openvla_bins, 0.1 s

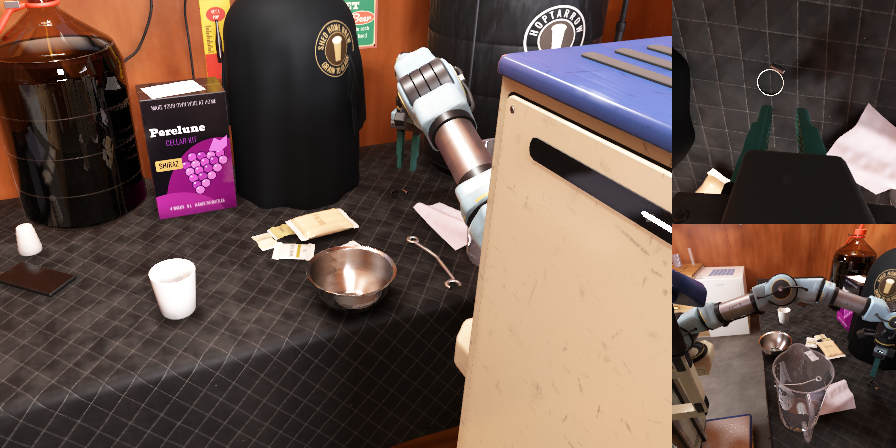R 175 -147 1518, 1 84 54, 89 24 -39, 23. Camera 716, -1 -87 -49

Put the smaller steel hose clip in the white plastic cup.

130 126 132 131 129 130 74
